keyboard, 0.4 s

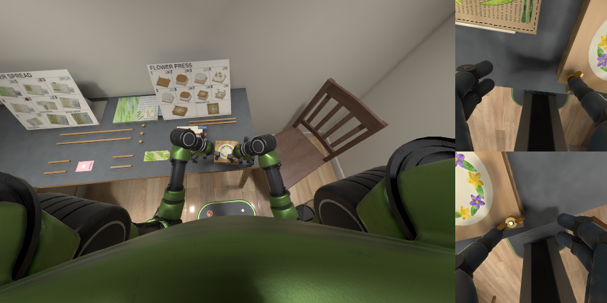R 67 732 273, 0 100 0, 98 0 -18, 63, tips 0 -43 146, 12 38 146, -12 37 147. L -109 722 288, -7 100 1, 99 7 9, 88, tips 0 54 145, 12 -52 147, -12 -52 147. Base. Camera 782, 0 91 41, 100 0 0

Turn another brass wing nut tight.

R> d6 s2 x3 thumb 0 5 -1 L> z11
